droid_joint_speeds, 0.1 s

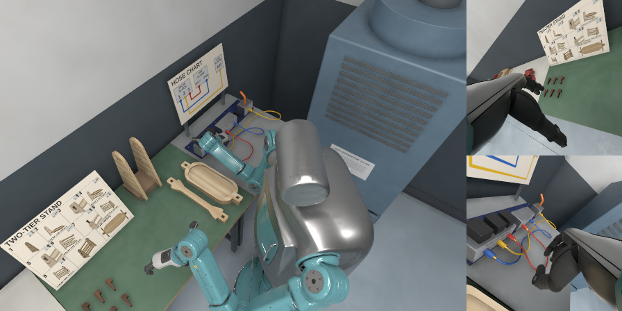R joints 7 4 37 115 -47 -115 74, 217 -538 150, -2 -10 -100, -69 -72 8, 13, tips 17 27 106, 18 66 108, 6 44 74. L joints 45 8 -41 113 11 -112 45, 469 62 286, 0 0 -100, -100 0 0, 96, tips 15 12 123, 21 -106 124, 4 -106 125. Torso joints 458. Base. Camera 294 417 1315, -9 -61 -79, -99 15 0

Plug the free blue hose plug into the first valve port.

[0.03, -0.04, 0.03, 0.00, -0.05, 0.04, -0.03, 0.87, 0.000, 0.000, 0.000, 0.000, 0.000, 0.000, 0.000, 0.000, 0.000, -0.01, 0.01, 0.00, 0.00, 0.00, 0.01, 0.00, 0.00, 0.000, 0.000, 0.000, 0.000, 0.000, 0.000, 0.000, 0.000, 0.000, 0.002, 0.000, 0.000, 0.00]
